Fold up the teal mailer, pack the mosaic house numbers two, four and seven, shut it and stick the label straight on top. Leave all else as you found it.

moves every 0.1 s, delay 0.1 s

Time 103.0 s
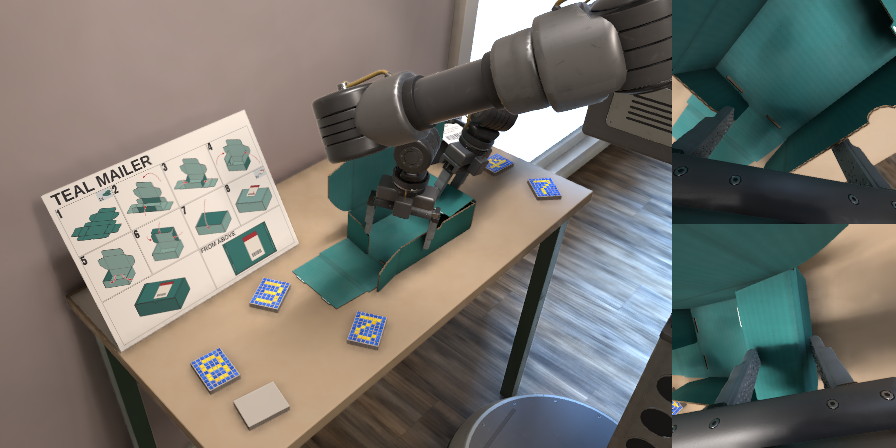C539 R558702527465594501569525568058e627628569 L531704492490599503596510473110e506611445

R498506501507502494500
R499506502507503496500e483499488
R499507502507502497500
R499507502507502498500
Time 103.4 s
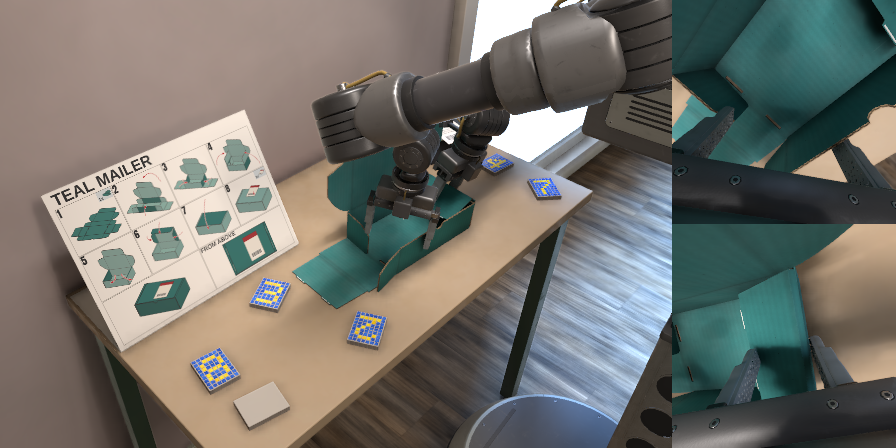C539 R557704528472595510572514567058e621628565 L531704492490599503596510472110e506611445

R498506502507502498500
R499506502507502498500
R498506502507501499500e495506488
R499505501505501500500e499506492
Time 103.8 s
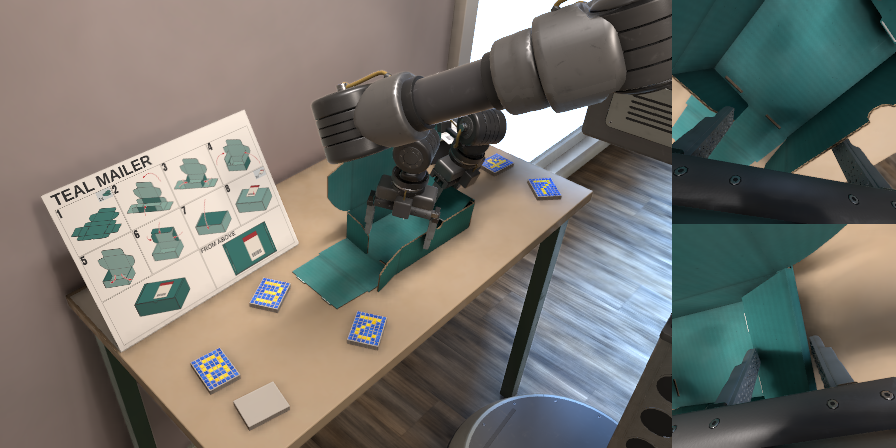C539 R557706528475595520575506566058e617629560 L531704492490599503596510472110e506611445

Re500504496
hold
hold
R500502503502500500475
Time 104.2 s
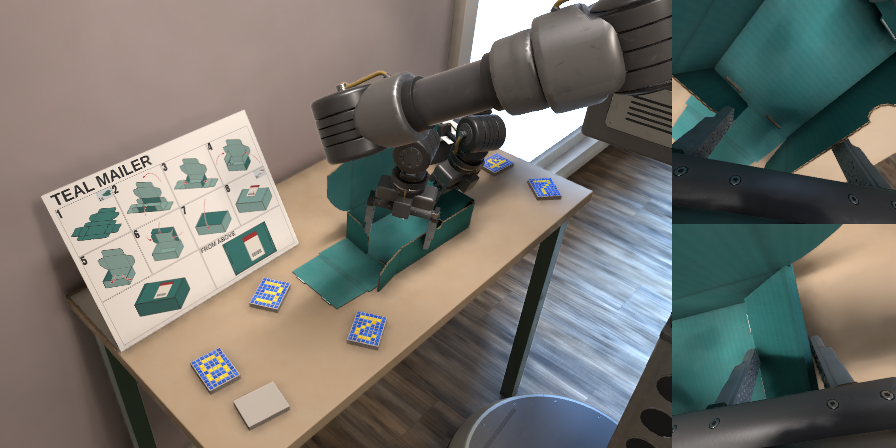C539 R557707529475594524575503566058e616630558 L531704492490600503596510472110e506611445

R500504506503500500500e504505498
R500508508505500501500e506507497
R500511508506500501500e507507497
R500514506506500502500e505505498
